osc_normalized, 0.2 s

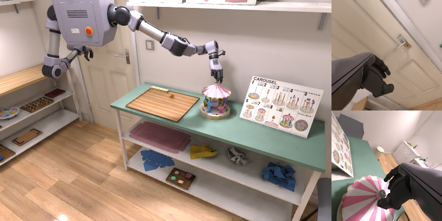R 222 -763 263, 0 -4 -100, -93 -37 1, 42, tips 15 14 126, 24 82 127, 5 61 118, -11 40 66, -27 37 59. L 382 303 305, 36 12 -92, -93 13 -35, 25, tips 15 -27 124, 22 -67 125, 5 -67 125, -11 -40 66, -27 -37 59. Base. Camera -1220 -796 885, 82 23 -52, 25 -97 -4

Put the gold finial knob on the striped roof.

[0.000, 0.000, 0.000, 0.000, 0.000, 0.000, -0.41, -0.001, -0.088, -0.016, 0.003, 0.083, -0.015, 0.000, -0.042, -0.144, 0.000, 0.000, 0.000, 0.000, 0.000, 0.000, 0.000, 0.000, 0.000, 0.000, 0.000, 0.000, 0.48, 0.000, 0.000, 0.000, 0.000, 0.000, 0.000, 0.000, 0.000, 0.000, 0.000, 0.000, 0.000, 0.000, 0.000, 0.000, 0.000, 0.000, 0.000]
